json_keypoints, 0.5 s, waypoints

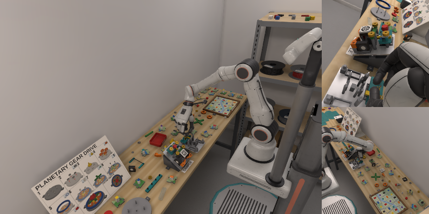R 494 92 84, -21 0 -98, 13 99 -2, 0, tips 24 53 155, 26 81 157, 9 62 105, -14 58 93, -30 56 84. Base. Camera -60 1024 1004, 54 -65 -54, -80 -60 -8
{"arm": {"points": [518.6, 91.3, 201.0, 492.5, 81.7, 83.8, 495.0, 101.5, 83.3], "thumb": [24.3, 52.5, 154.9], "index": [26.1, 80.9, 157.0], "middle": [9.0, 61.6, 104.8], "ring": [-13.8, 57.6, 92.6], "little": [-30.3, 55.8, 83.8]}, "base": [0.0, 0.0, 0.000]}

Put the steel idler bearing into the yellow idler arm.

{"arm": {"points": [610.7, 193.1, 226.0, 602.1, 179.0, 106.2, 608.9, 207.9, 106.0], "thumb": [24.3, 44.5, 154.9], "index": [25.1, 88.9, 157.0], "middle": [9.2, 62.0, 105.5], "ring": [-13.8, 57.5, 94.0], "little": [-30.4, 55.6, 84.6]}, "base": [-0.1, 0.0, 0.000]}
